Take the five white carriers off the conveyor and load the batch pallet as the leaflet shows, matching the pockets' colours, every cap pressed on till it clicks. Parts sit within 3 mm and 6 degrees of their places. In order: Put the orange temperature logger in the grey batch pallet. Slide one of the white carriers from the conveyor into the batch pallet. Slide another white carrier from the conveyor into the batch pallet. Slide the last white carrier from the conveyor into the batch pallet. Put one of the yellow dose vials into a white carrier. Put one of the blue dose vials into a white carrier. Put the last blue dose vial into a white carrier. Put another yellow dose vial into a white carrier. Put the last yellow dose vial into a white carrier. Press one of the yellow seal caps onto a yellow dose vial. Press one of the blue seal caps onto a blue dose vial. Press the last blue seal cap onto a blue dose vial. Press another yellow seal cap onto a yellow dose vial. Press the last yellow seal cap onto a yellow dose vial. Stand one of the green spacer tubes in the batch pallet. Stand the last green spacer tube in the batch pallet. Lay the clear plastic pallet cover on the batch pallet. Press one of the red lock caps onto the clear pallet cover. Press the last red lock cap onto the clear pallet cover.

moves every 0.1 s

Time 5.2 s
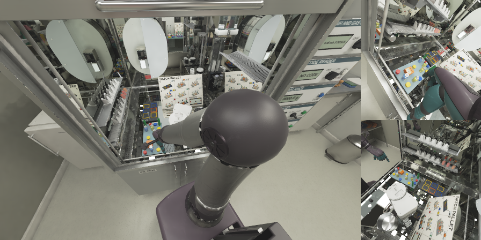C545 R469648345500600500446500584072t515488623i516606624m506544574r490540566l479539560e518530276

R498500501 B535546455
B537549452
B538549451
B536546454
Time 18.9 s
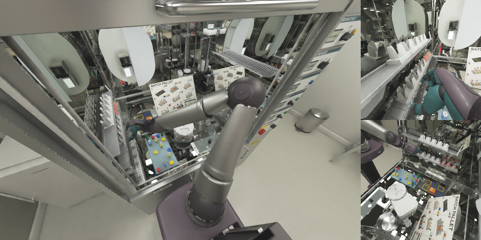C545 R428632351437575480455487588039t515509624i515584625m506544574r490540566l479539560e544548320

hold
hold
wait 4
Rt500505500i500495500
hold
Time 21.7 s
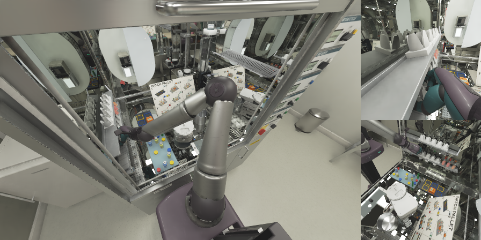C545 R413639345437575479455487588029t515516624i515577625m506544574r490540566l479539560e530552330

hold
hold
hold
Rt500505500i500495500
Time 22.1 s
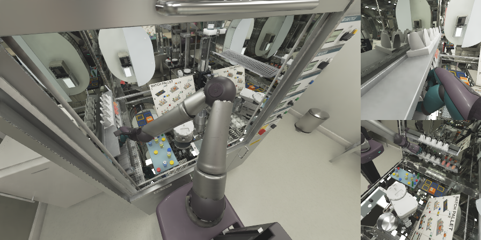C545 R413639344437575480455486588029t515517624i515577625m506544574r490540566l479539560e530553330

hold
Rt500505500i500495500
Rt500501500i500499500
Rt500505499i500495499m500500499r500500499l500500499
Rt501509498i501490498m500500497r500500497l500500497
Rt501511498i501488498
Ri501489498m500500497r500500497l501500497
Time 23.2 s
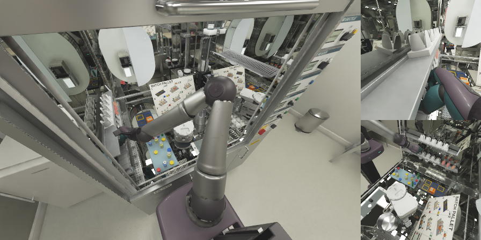C545 R413639344437575480455487588023t515521624i515573625m506544568r490540560l479540555e530552329

R514491505t501511498m500500497r500501497l500500498
R523493510
R529495512m500500497r500501498l500501498
R528500512502500497500
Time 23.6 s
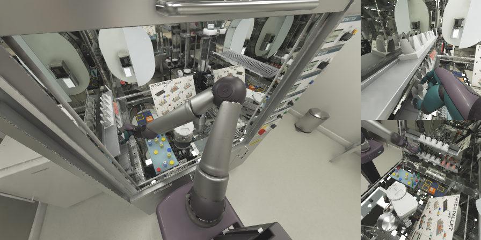C545 R420636347437575480455486588023t515521624i515573625m506544564r490541557l478541552e535551326

R525504510504500494500
R521508508505501491500m500501499r500501499l500501499
R520511508505501489500
R519512507506502488500
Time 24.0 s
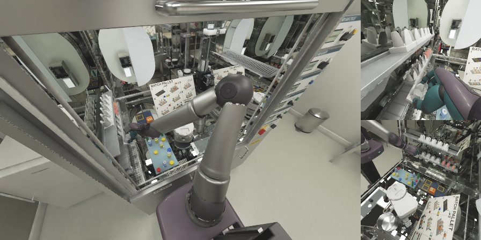C545 R426639350445582484455486588023t516521624i515573625m506545563r490542556l478542551e536546321

R520512508506502488500
R523506509507502487500
R525500511507502486500t499509499i501491499r499501499
R518498514506502489500t500508499i501492499
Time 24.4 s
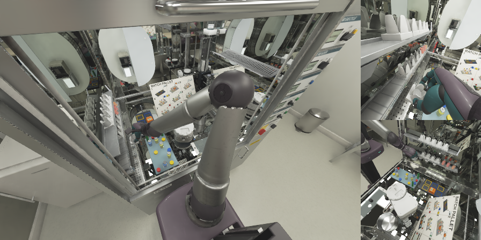C545 R434642354456590491455487588023t515521624i515572625m506545563r490542556l478542551e530540311

R508501520504502493500t500509499i501491499
R496509533503501495500t501510498
R489516546502501496500t501512498i501489498
R484522556502501496500
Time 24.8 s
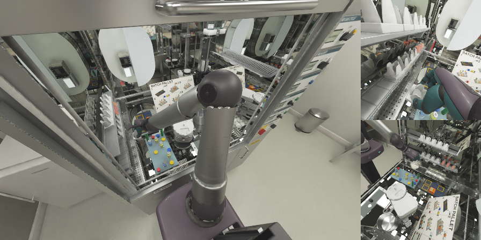C545 R433645365461592494455487588022t515521624i515572625m506545563r490543555l478542551e523539311

R482525562502502496500t501512498i502488498
R481527565502502496500
R481527566503502497500
R481527567503501497500
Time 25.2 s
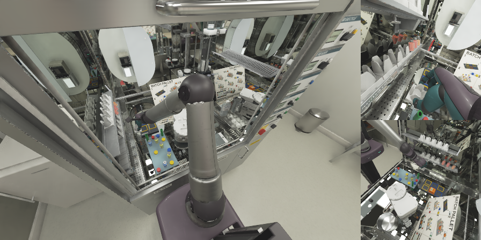C545 R427653385465594496456487589022t515521624i516572626m506545563r490543555l478542551e511547323

R481527568503501497500
R481527568503502496500
R481527567503502496500
R480527567503502496500
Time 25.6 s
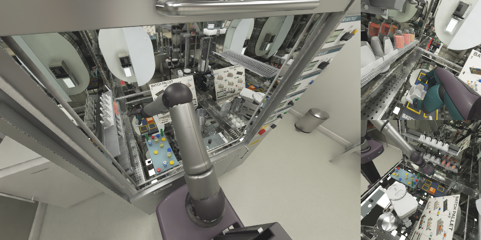C545 R421662407469595499457487589022t515521624i516572626m506545563r490543555l478542551e498559332

R480526567503502497500
R480526568502502497500
R481526567502502497500
R482525564503502497500
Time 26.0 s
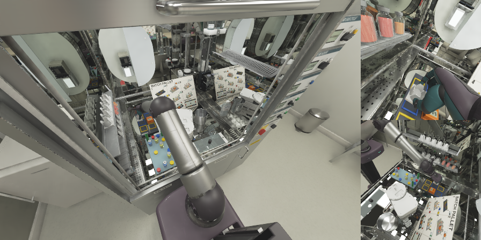C545 R415671428473596501458487590022t515521624i516572626m506545563r490543555l478542551e483577338

R483524558503501497500
R486521544
R491517529502501499500
R496511515
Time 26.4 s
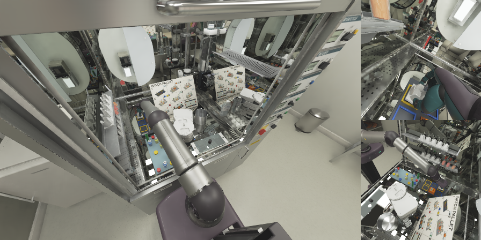C545 R410678442476597503458486590022t515521624i516572626m506545563r490543555l478542551e476598343

hold
hold
R501500501
Rt502512498i500488497
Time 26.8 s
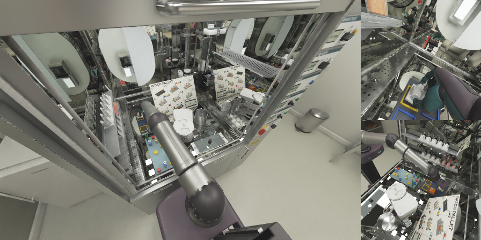C545 R410679443475597504458486590022t515521624i516572626m506545563r490543555l478542551e475602344

hold
hold
hold
hold
hold
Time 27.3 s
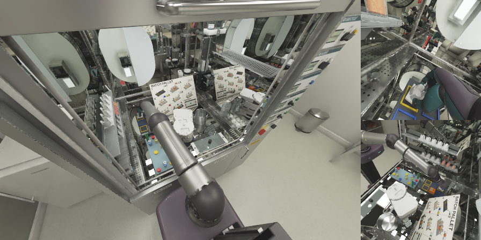C545 R410679444475597504458486590022t516521624i514572625m506545563r490543555l478542551e475603344

hold
R502498499
R503498499
Rt499513498i502489498
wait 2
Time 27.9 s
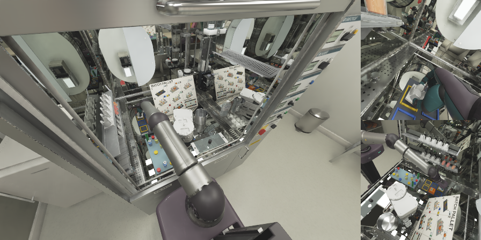C545 R410679443475597504458486590023t515521625i514572625m506545563r490543555l478542551e475602344

R501499499499498499500
R500499499499496499500
R499499499498492497500
R498499499498490497500
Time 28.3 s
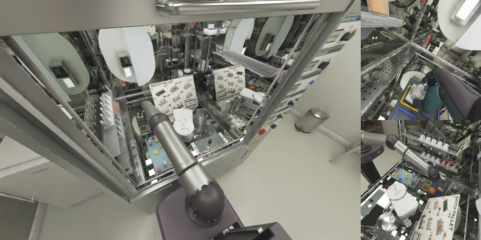C545 R410679443476597503456487589022t515521625i515572625m506545563r490543555l478542551e476604345

R499498498498490496500
R499499498499491497500
R500498498
hold
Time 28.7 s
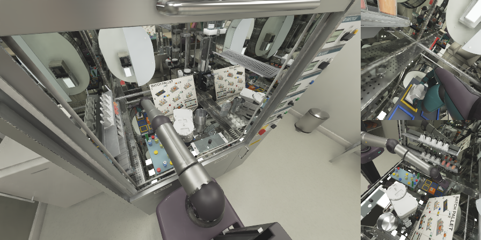C545 R409679443480598498446491584022t515521625i515572625m506545563r490543555l478542551e477610346

hold
hold
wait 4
R501499498499502500500
R500500498498504501500
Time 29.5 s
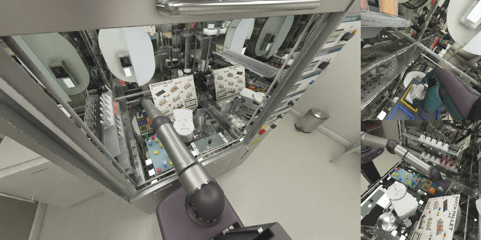C545 R409679443480598498446491583022t515521625i515572625m506545563r490543555l478542551e477610346

R500503498
R501505498
R502507499
R502507499
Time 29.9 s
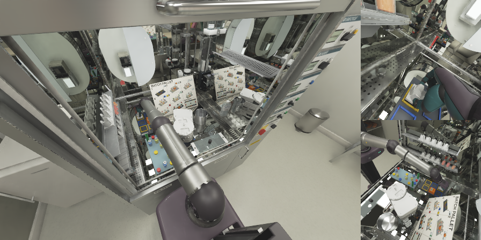C545 R409680443480598497448492585022t515521625i515572625m506545563r490543555l478542551e477612346

R502507499
R502505499
R501504499
hold
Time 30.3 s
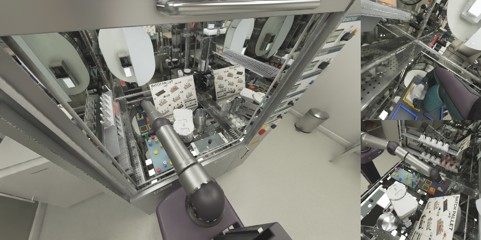C545 R409683443479598497448492585022t515521625i515572625m506545563r490543555l478542551e477614346

R502502498
R502500498
hold
hold
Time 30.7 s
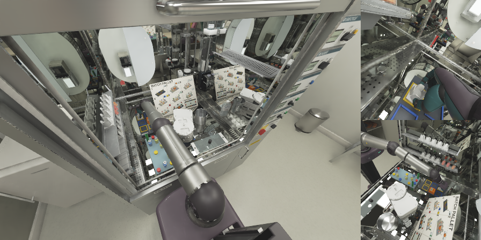C545 R409683443479598497448492585022t515521625i515572625m506545563r490543555l478542551e477614346

Rt500510498i501491498
R502498499t500503500i500497500
Rt500499500i500501500
R502497499t500497500i500503500
R502491498t500495500i500505500
R502484495
R504474486499501502500i500502500m500499504r500499502l500499501e496456492
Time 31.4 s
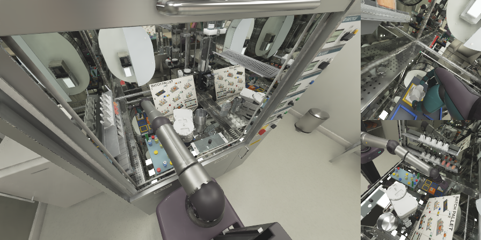C545 R409681442479598497448492585030t514516625i514577626m506545563r490543556l478542551e477612346

R506467475498501504500t501500500m500499506r500498506l501498505
R509463462497501507500m500500506r500499504l500499504
R512462450496500508500m500500506r500499507l501498504
R513463442496500509500m500500505l501499504
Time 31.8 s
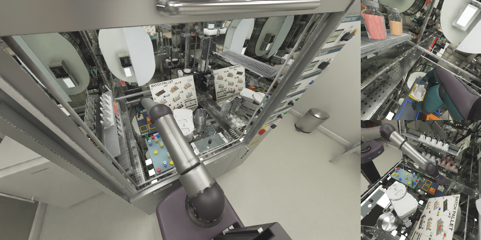C545 R411671433473596495450491586030t515516625i515577625m506544570r490541561l478540555e479589342

R513463436495499510500m500500504r500499505l501499504
R513464434495499510500l500500502
R513464433495499511500l500500502
R513465434495500511500m500500501
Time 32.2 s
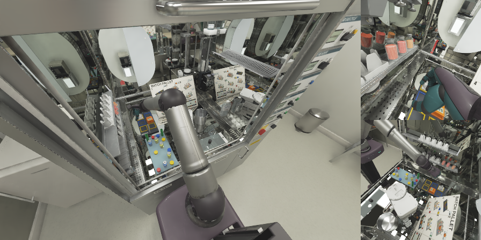C545 R414658411461592490451489587030t515516625i515577625m506544574r490540566l478539559e493567337

R513465434494500511500
R513465435494499511500
R513465435494499511500
R514465435495499511500
